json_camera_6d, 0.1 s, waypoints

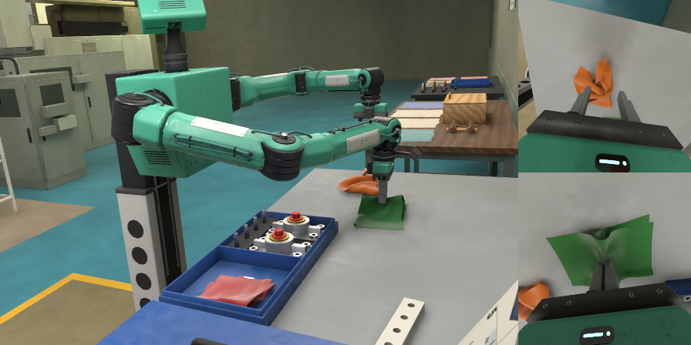R 367 77 1360, 5 96 28, -38 28 -88, 3. L 398 -124 1637, 7 96 27, 91 5 -41, 50. Base. Camera 526, -7 -96 -27
{"right": {"position": [0.367, 0.077, 1.360], "rotation": [0.924, 0.057, -0.378, -0.379, 0.278, -0.883], "gripper": 0.003}, "left": {"position": [0.398, -0.124, 1.637], "rotation": [0.408, -0.277, 0.870, 0.910, 0.054, -0.410], "gripper": 0.050}, "base": [0.000, 0.000, 0.000]}

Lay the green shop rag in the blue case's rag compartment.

{"right": {"position": [0.365, 0.058, 1.354], "rotation": [0.924, 0.057, -0.377, -0.377, 0.279, -0.883], "gripper": 0.001}, "left": {"position": [0.397, -0.123, 1.636], "rotation": [0.406, -0.277, 0.871, 0.911, 0.047, -0.410], "gripper": 0.050}, "base": [0.000, 0.000, 0.000]}
